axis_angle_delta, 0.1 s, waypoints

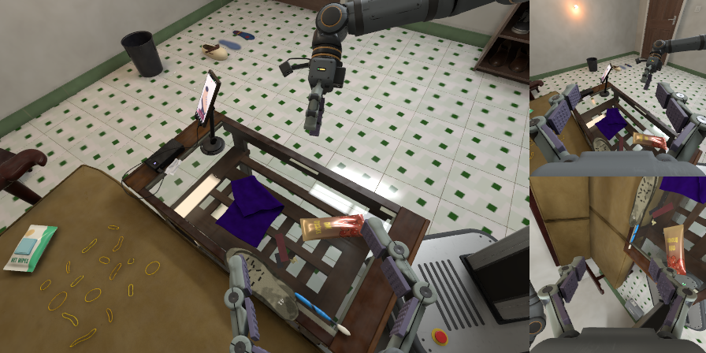R 501 -310 355, 31 72 -61, -31 -54 -79, 92. L 608 8 557, 10 -99 -7, -99 -11 4, 106. Camera 640 84 773, -3 -57 -82, -99 14 -6

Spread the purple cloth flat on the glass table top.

right position: 2.8 -1.4 1.5; rotation: -0.81 -0.41 0.43 21.5; gripper: 8.9
left position: 0.0 0.0 0.0; rotation: -0.66 -0.75 0.00 0.1
